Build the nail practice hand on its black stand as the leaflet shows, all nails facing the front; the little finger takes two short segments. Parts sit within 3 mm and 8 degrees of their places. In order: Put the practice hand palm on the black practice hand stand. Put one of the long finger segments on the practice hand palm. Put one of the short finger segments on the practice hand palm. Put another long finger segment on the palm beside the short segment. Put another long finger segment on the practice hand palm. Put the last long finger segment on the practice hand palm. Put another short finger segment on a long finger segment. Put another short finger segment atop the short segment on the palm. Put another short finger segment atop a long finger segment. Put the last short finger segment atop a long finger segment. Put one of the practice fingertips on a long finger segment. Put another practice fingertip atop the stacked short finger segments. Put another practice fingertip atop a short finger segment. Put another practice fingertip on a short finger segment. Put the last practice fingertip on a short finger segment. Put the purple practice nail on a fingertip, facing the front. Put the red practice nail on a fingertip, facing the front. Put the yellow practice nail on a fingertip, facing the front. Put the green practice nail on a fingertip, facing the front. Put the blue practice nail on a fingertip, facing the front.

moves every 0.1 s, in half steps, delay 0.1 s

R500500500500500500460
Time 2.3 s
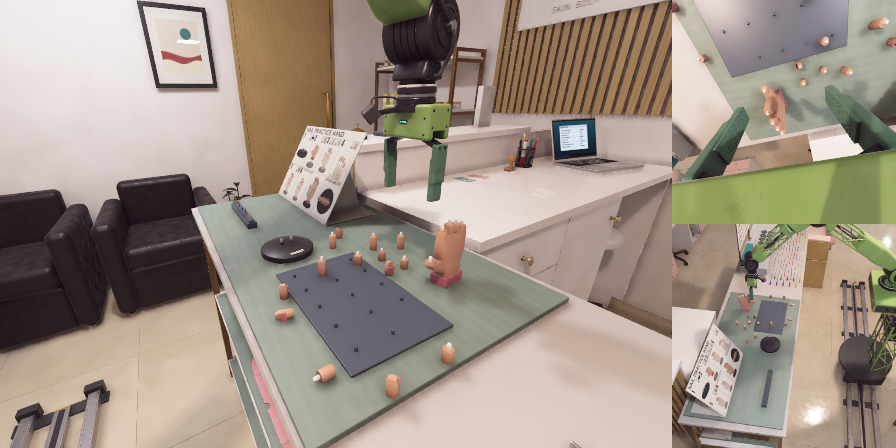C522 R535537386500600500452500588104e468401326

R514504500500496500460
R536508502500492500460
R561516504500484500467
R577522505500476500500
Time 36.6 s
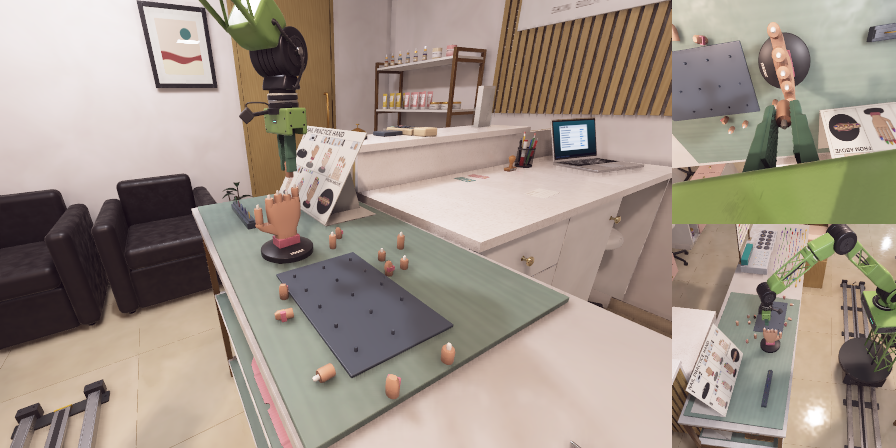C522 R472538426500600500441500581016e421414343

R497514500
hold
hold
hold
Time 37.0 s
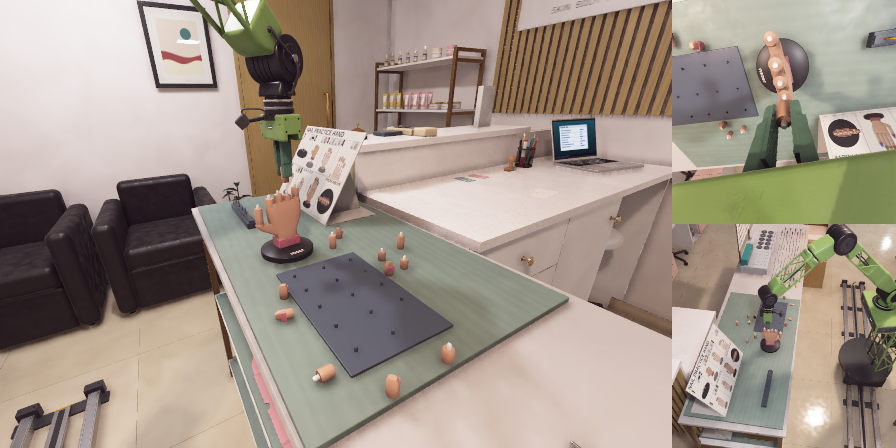C522 R471540426500600500442500581016e421414343

R501502502
R500504500
R500510500
R500510500
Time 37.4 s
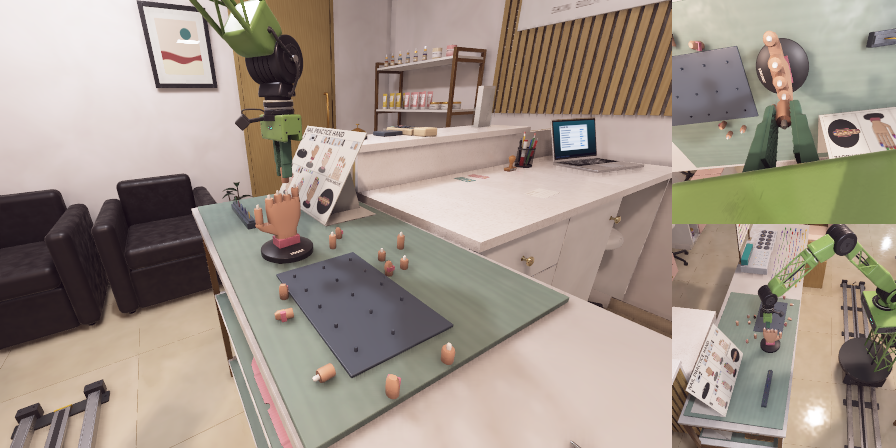C522 R471541426500600500442500581016e421415343

R501510502
R500510500
R500512500
R500512500
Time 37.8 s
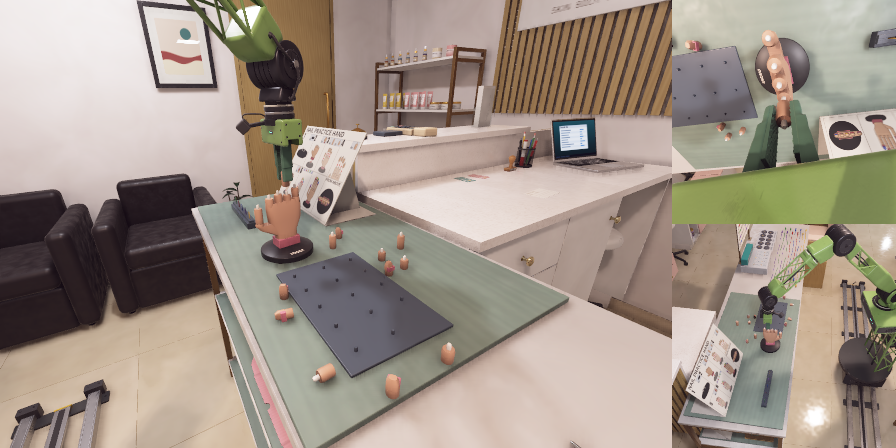C522 R471544426500600500442500581016e422416344

R500510500
R500510500
R500510500
R500512500
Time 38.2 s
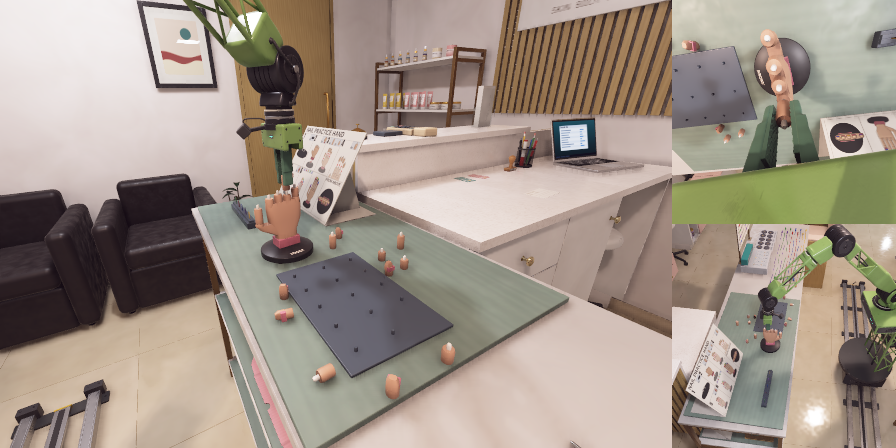C522 R471546426500600500442500581016e422417345

R500510500
R500510500
R500510500
hold
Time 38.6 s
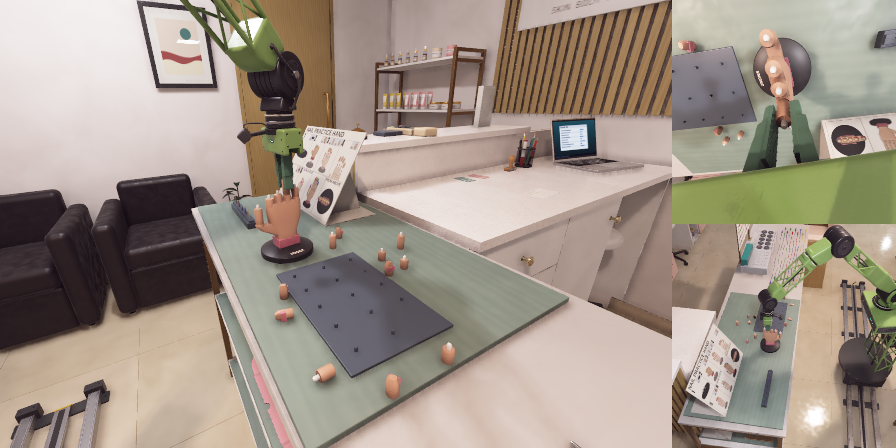C522 R471548426500600500442500581016e422418346

hold
R500502500500500500516
hold
hold
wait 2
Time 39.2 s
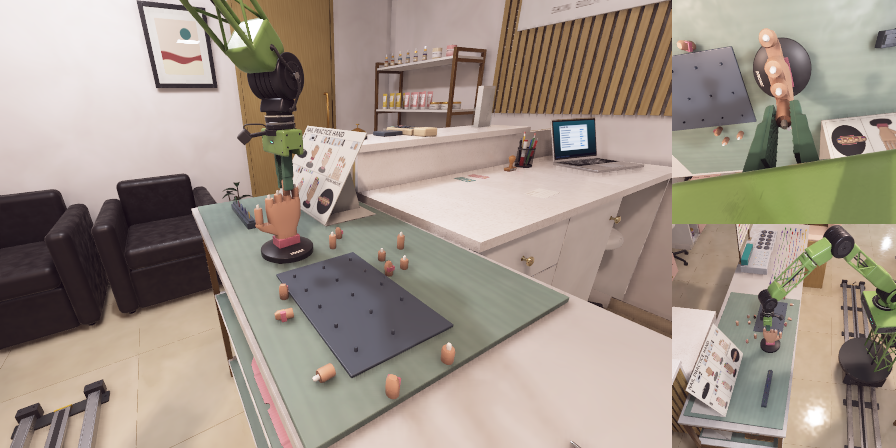C522 R471549426500600500442500581024e423418346

hold
hold
hold
R503476500
R508452501
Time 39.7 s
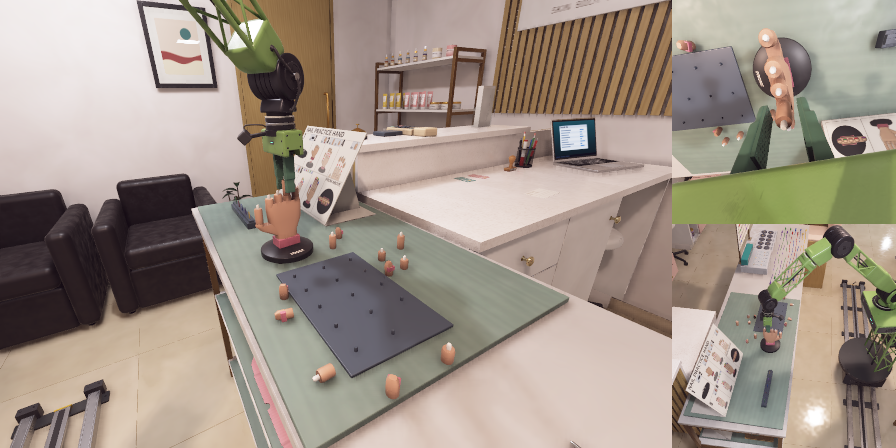C522 R471548426500600500442500581033e422417345

R526434509
R550438519
R574472526
R589510530
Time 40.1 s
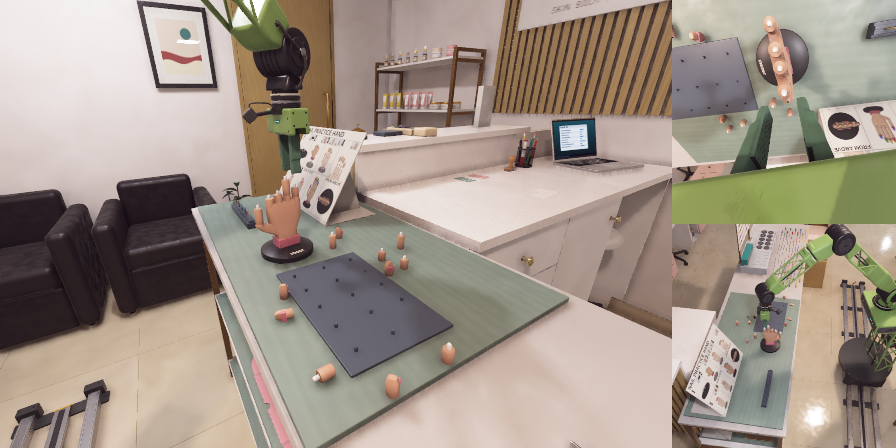C522 R479535429500600500442500581033e426418344

R592542531
R592552523
R591554514
R593556508
